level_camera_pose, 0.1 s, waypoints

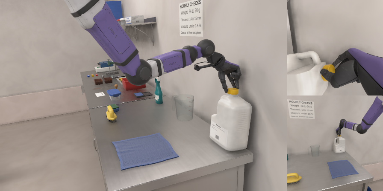R 386 299 1006, 33 89 -30, 67 0 74, 22, tips 44 30 118, 22 73 123, 4 62 124, -8 29 64, -17 31 56. Base. Camera 579, -2 29 96, 100 8 0
R597575501533589470567500574022t500500500i500500500m500500500r500500500l500500500 B500500500

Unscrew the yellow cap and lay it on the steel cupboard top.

R596577501533589470567500574009t499499500i500501500m499501500r501500500
